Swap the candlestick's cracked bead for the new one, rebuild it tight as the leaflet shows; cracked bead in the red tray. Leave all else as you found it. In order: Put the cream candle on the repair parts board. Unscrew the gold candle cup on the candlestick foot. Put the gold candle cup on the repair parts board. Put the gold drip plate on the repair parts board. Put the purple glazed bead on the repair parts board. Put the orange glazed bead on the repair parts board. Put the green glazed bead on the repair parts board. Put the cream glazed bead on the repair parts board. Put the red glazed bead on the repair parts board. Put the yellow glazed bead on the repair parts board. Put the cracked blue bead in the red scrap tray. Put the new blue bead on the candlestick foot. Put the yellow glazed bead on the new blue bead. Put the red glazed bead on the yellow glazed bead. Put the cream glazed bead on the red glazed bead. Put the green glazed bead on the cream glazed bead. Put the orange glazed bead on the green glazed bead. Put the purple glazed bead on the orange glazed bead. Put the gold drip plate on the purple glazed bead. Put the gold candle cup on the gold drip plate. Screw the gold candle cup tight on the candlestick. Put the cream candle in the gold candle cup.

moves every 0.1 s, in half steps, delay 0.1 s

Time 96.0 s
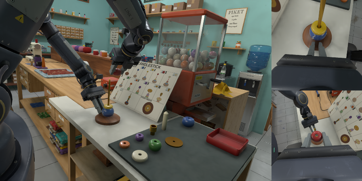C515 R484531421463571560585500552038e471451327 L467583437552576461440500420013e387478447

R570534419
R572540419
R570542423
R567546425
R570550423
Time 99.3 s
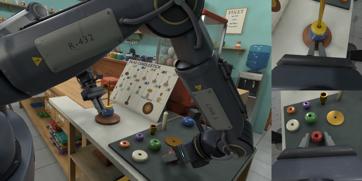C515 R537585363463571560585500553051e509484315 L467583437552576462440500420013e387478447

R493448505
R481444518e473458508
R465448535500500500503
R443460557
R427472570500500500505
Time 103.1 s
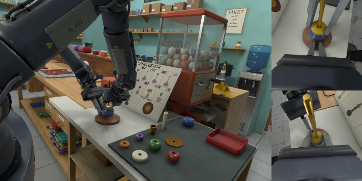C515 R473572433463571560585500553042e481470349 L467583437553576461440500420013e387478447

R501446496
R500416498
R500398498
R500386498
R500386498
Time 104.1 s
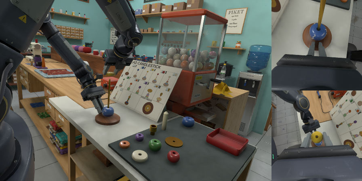C515 R475532430463571560585500553042e466452334 L467583437553576461440500420013e387478447

R549532414
R554544407
R554546407
R553548409
R553550409e527508478
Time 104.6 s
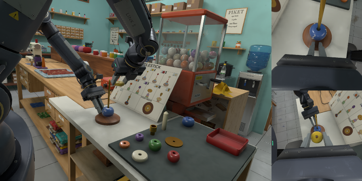C515 R487539409463571560585500552042e473451322 L467583437552576461440500420013e387478447

R551550408
R553550409
R551548410
R551548410
R551548410
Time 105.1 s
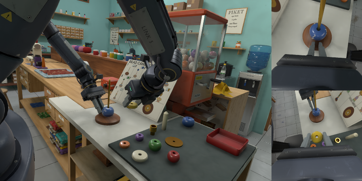C515 R502552385463571560585500553042e482454316 L467583437552576462440500420013e387478447

R553548411
R553550409
R551552412
R548560416
R543566425
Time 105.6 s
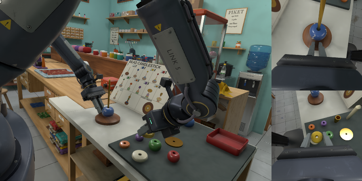C515 R516566361463571560585500553042e493462311 L467583437552576462440500420013e387478447

R532572444
R519570466
R506552487
R501530496
R498514498
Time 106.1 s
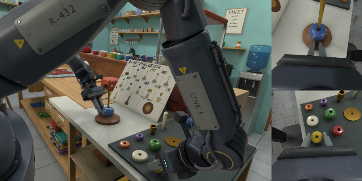C515 R523583349462571560585500553042e504475310 L467583437552576462440500420013e387478447

hold
R498500500
hold
R498500500500500500514
hold
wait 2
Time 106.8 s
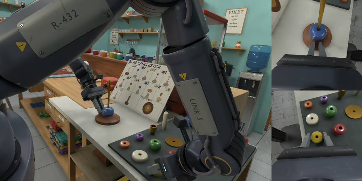C515 R523585349463571560585500553052e505476310 L467583437552576462440500420013e387478447

R500496502e497498508
R498478502e489486507
R495460507
R482448528
R468450554500500500505
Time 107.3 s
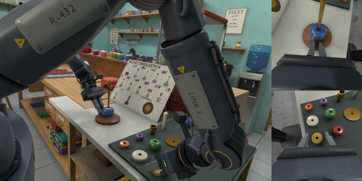C515 R523581349463571560585500552056e503473310 L467583437552576462440500420013e387478447

R455462574
R450474584500500500508
R445482591
R445488589500500500503
R445492591
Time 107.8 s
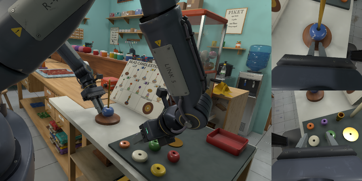C515 R512572368463571560585500552064e495465316 L467583437552576462440500420013e387478447

R445494591502500500503
R445496591
R445500591500500500503
R445502591e480506554
R445504589e480508556
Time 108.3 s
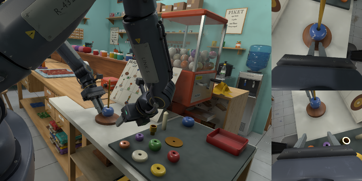C515 R497571393463571560585500553073e490464326 L467583437552576462440500420013e387478447

R445508591
R447512589
R447518589
R445522587500500498497
R451524576
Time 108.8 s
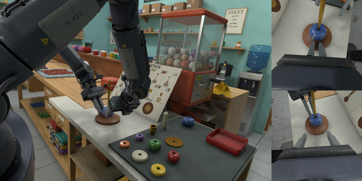C515 R483574417462571560585501553073e486468342 L467583437552576462440500420013e387478447

R461524561
R474520543502502500500
R484512524
R493504509
hold
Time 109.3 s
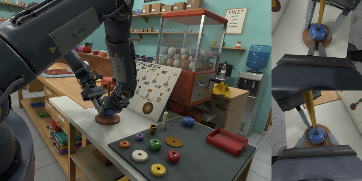C515 R474580432463571560585500552070e483475352 L467583437553576461440500420013e387478447

hold
R502498498
R500498498500500500480
hold
hold
hold
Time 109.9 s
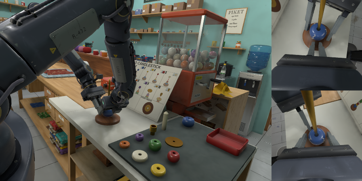C515 R473580432463571560585500552068e483475353 L467583437553576461440500420013e387478447

hold
hold
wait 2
R500476498
R500450498
R500420500
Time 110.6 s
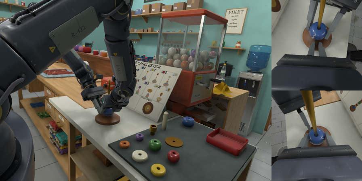C515 R473577432463571560585500552055e482474352 L467583437553576461440500420013e387478447

R500400500
R500390498
R500390498
R500390500e452454467
R500392500
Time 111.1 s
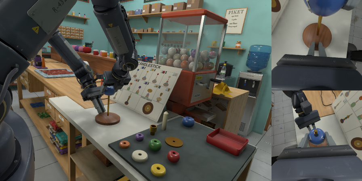C515 R473551432463571560585500552055e471459344 L467583437553576461440500420012e387478447

R500400498
R505410497
R525432492500506500500
R551454485500514500500
R580474477502522500500
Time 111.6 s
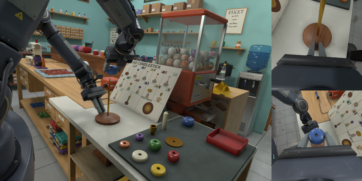C515 R477528431465571561587500549055e463451335 L467583437553576461440500420012e387478447

R599490472502526500500
R608500467500528500500
R608506467500530500500
R607512469500530500500
R610516467500530500500
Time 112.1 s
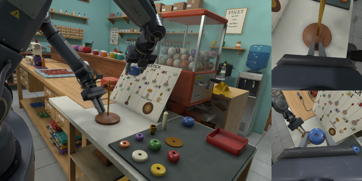C515 R504527424481571568596500526055e468451331 L467583437553576461440501420012e387478447

R608522467500530500500
R606524467500532500500
R604528468500532500500e526520514
R606532467500532498500e530524516
R602538468500530498500e534528515
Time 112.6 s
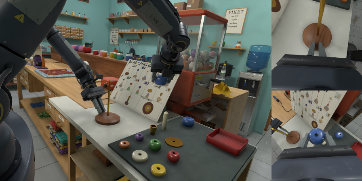C515 R532534416501571570600501498055e475456332 L467583437552576462440501420012e387478447

R602542468502530498500e538534514
R598544467502530500500
R596548467500530500500
R593552469500530500500
R593554469500530498500
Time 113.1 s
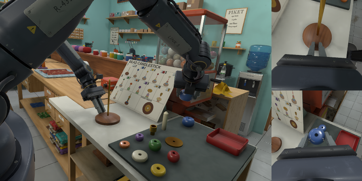C515 R559546408520571568596500471055e486465336 L467583437552576462440501420012e387478447

R593556469500530498500
R593556469500530500500
R591554469500526500500
R592556467500524498500
R587552468500518498500
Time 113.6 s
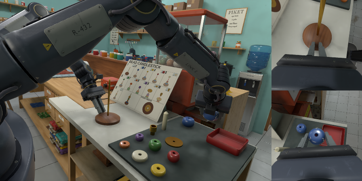C515 R584562399536571560586500448055e497480340 L467583437552576462440501420012e387478447

R583546471500514498500
R564534479
R540520486
R519508493500502500500
R505500497
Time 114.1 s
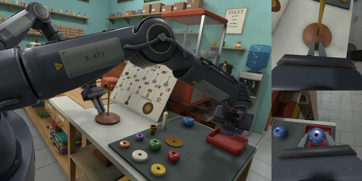C515 R601572394542571557581500441055e507498340 L467583437552576462440501420012e387478447

R498498500
hold
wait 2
R498514500
R496530501
R494540501
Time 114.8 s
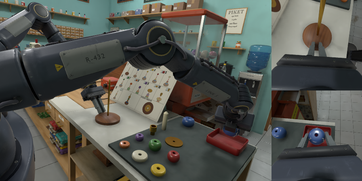C515 R601573394542571557581500441055e508500340 L467583437552576462440501420012e387478447

R492536503502500498500
R492530501
R496518499
R498508498
hold
